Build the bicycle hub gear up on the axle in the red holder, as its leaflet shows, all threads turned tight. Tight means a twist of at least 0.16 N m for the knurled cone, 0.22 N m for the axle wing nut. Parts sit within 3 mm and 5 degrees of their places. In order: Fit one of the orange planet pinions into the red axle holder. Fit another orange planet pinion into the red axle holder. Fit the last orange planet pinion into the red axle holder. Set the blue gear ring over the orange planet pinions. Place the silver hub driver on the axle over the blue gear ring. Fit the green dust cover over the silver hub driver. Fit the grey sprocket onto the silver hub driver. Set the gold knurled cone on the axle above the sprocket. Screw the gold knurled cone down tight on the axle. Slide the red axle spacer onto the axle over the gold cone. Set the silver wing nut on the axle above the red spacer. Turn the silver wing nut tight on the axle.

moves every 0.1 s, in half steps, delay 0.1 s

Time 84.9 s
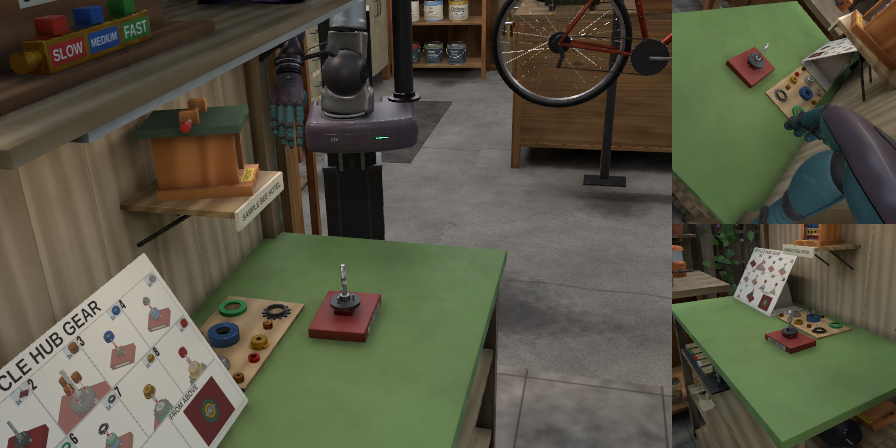C523 R467623666500600500496500400096t515488623i521606624m504606625r487607622l472604602e506520752

hold
B500501499
B499505496
R500500500 B497510492
B495516488
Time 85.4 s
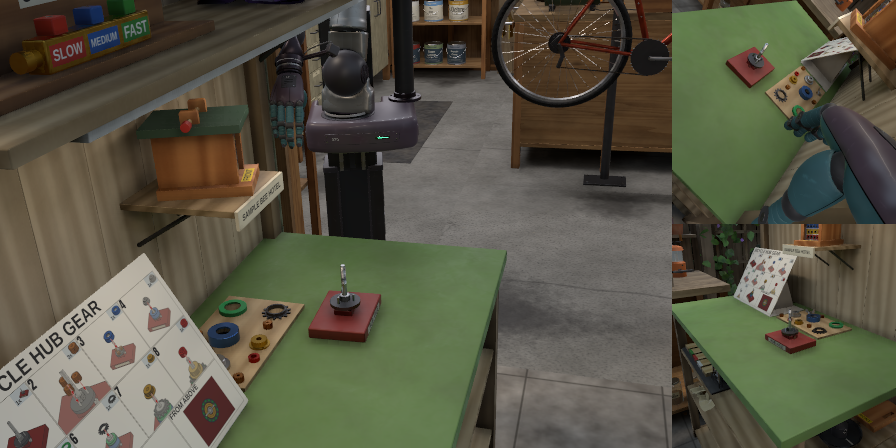C523 R467623667500600500496500400096t515488623i521606624m504606625r487607622l472604602e506520752

B494521483
B494526479
B493530475
B491535472
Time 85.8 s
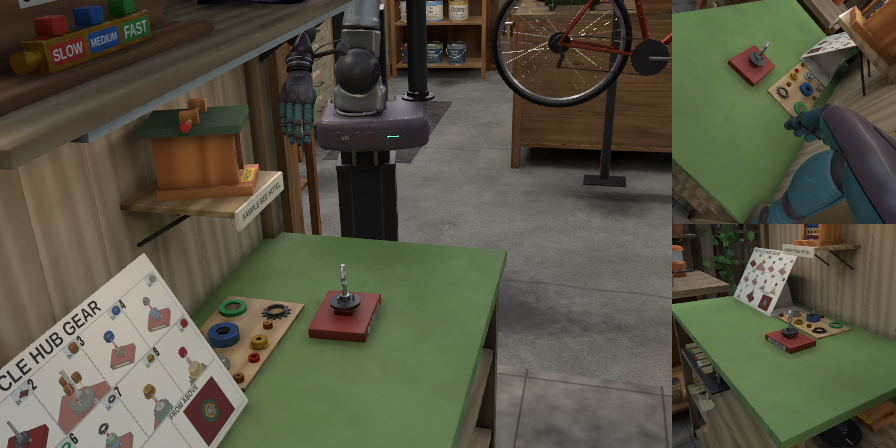C523 R473623670500600500490500400096t515488623i521606624m504606625r487607622l472604602e515520754

B490540468
B489545465
B489549461
B488552458
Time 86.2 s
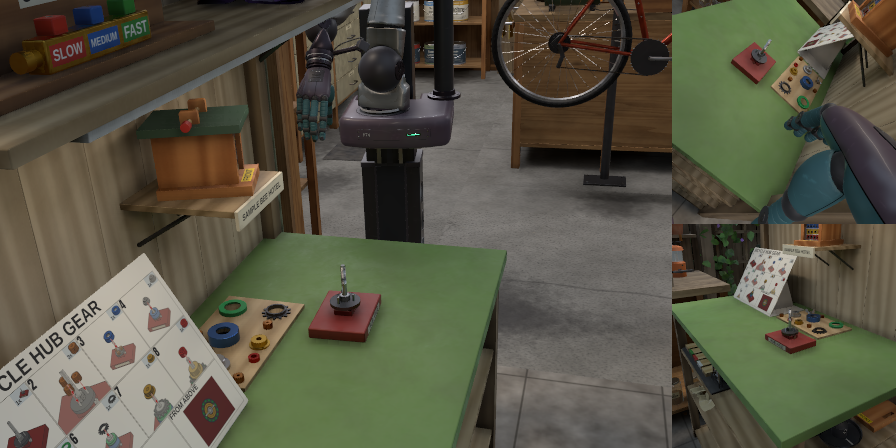C523 R482623675500600500482500402096t515488623i521606624m504606625r487607622l472604602e532520755

B487556455
B486559452
B486563450
B485565448
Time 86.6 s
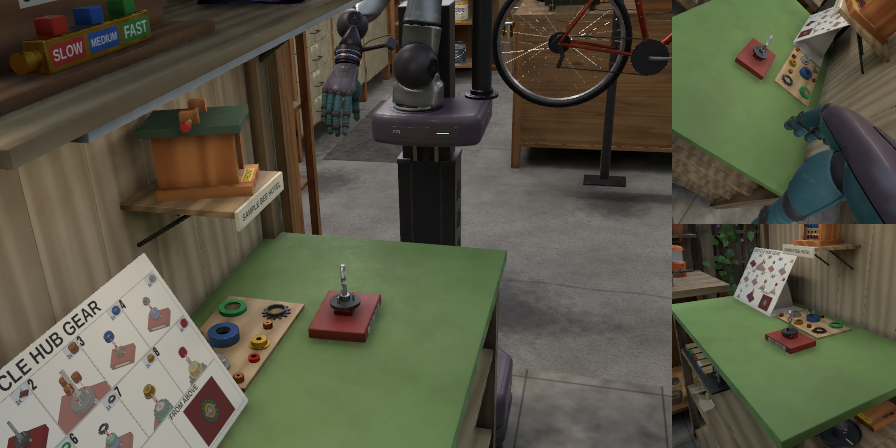C523 R499623683500600500468500405096t515488623i521606624m504606625r487607622l472604602e557520754

B485568445
B485570443
B484572442
B484573442
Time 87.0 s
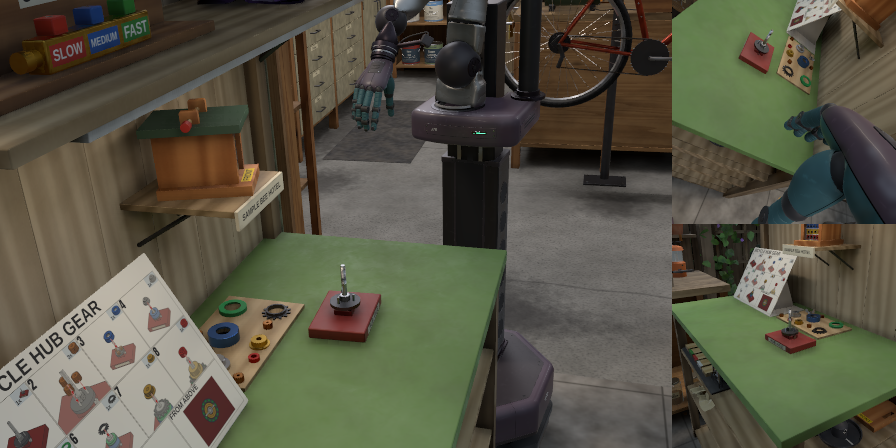C523 R518623687500600500453500412096t515488623i521606624m504606625r487607622l472604602e587520749

B484574441
B484575440
B483576439
B483576439
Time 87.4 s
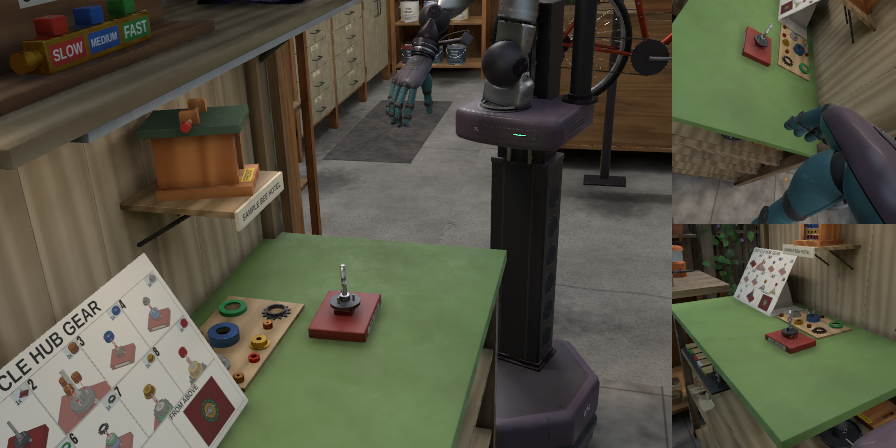C523 R540623689500600500438500421096t515488623i521606624m504606625r487607622l472604602e618520738

B483575440
B484574441
B484573441
B485572442
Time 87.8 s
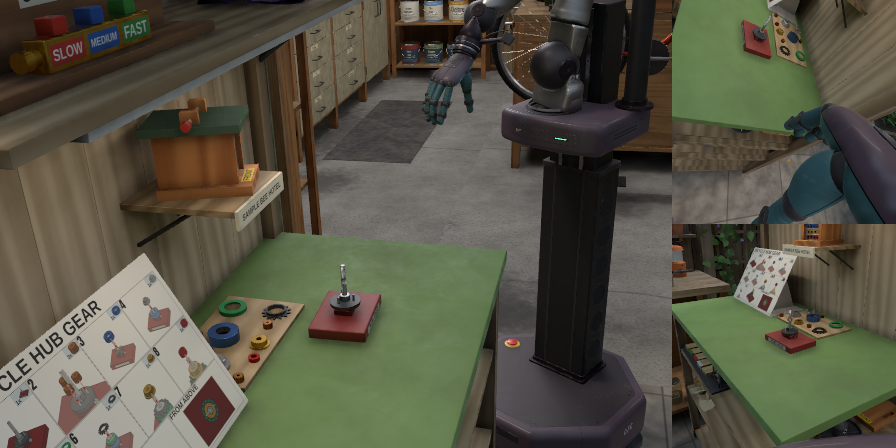C523 R561623687500600500425500433096t515488623i521606624m504606625r487607622l472604602e647520721

B485570444
B485568446
B485565448
B486562450
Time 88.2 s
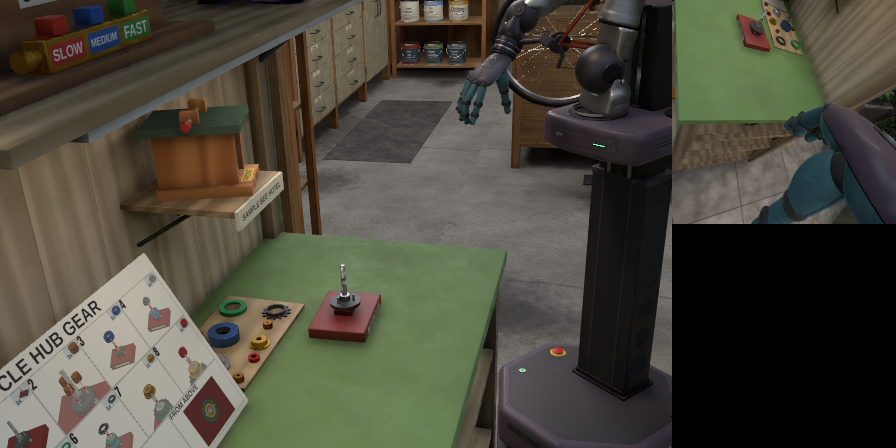C523 R581623681500600500416500446096t515488623i521606624m504606625r487607622l472604602e671520701

B486559453
B487555455
B488552458
B489548461
